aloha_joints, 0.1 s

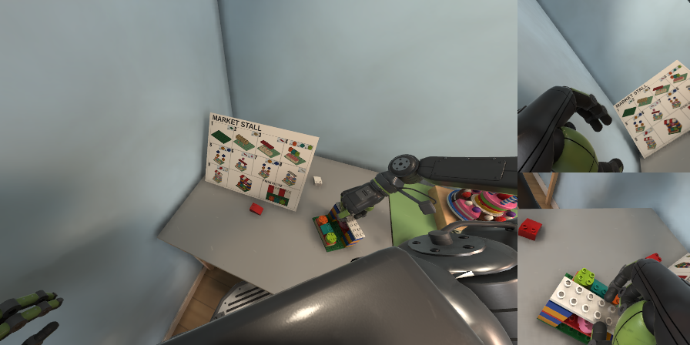R joints 30 102 -69 112 133 -51 -98, 225 -387 93, -9 1 -100, 12 99 0, 16, tips 17 25 107, 17 67 108, 6 45 63, -10 43 56, -22 42 51. L joints 54 133 -110 135 23 58 29, 198 301 271, 55 -54 -64, -45 46 -77, 42, tips 15 -18 124, 24 -76 126, 6 -75 125, -10 -40 66, -21 -39 59. Torso joints 412. Base. Head -19 51. Camera 91 -26 636, 60 -21 -77, -32 -95 0
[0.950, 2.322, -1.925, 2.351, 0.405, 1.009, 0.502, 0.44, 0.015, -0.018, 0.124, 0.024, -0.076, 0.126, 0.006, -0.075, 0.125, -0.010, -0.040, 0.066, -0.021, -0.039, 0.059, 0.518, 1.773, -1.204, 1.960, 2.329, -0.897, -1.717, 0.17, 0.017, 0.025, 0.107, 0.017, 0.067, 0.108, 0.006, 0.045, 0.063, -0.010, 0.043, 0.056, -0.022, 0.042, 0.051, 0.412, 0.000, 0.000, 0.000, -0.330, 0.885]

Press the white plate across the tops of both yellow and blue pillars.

[0.950, 2.323, -1.926, 2.351, 0.405, 1.011, 0.501, 0.44, 0.015, -0.018, 0.124, 0.024, -0.076, 0.126, 0.006, -0.075, 0.125, -0.010, -0.040, 0.066, -0.021, -0.039, 0.058, 0.517, 1.771, -1.207, 1.959, 2.328, -0.892, -1.720, 0.01, 0.017, 0.029, 0.104, 0.018, 0.060, 0.106, 0.006, 0.045, 0.063, -0.010, 0.043, 0.056, -0.021, 0.041, 0.052, 0.412, 0.000, 0.000, 0.000, -0.330, 0.885]
